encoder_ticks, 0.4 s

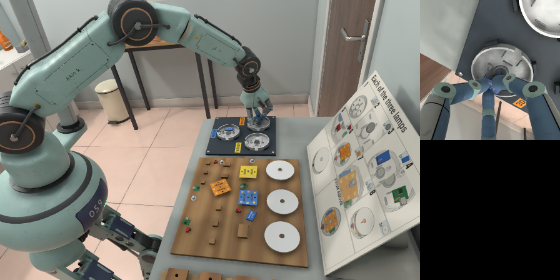R joints -34 51 72 8 35 -151, 517 421 37, 12 27 -96, -99 3 -12, 10, tips 0 -11 144, 13 4 145, -14 5 146. Torso joints 264. Base. Camera 589 -439 617, -24 75 -61, 97 20 -14
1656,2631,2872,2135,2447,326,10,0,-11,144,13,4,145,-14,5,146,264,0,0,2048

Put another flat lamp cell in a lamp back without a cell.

1657,2635,2870,2137,2445,319,0,0,-7,142,3,1,140,-2,1,140,264,0,0,2048
